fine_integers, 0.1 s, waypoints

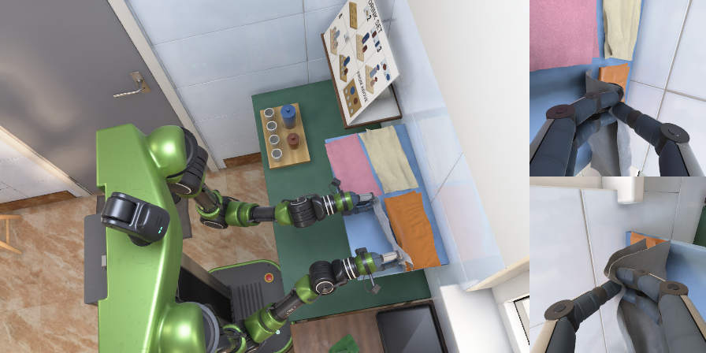R 625 -71 468, 88 10 -47, -47 -5 -88, 0, tips 0 -4 141, 12 6 144, -12 8 144. L 598 119 443, 81 5 -59, 58 4 81, 0, tips 0 3 141, 12 -8 145, -12 -7 144. Base. Camera 366 -329 1825, -6 40 -91, 98 -16 -13
62542,-7125,46840,-16253,14597,-8729,0,0,-409,14090,1152,617,14426,-1151,755,14434,59828,11932,44284,16031,17183,8740,0,0,278,14075,1152,-760,14465,-1151,-708,14440,0,0,0

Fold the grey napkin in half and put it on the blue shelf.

61428,-7135,46189,-16263,14637,-8705,0,0,1130,13208,1151,-766,13750,-1151,-730,13723,59109,11980,43403,16104,17201,8838,0,0,-1069,13187,1151,640,13807,-1151,783,13707,-8,92,1
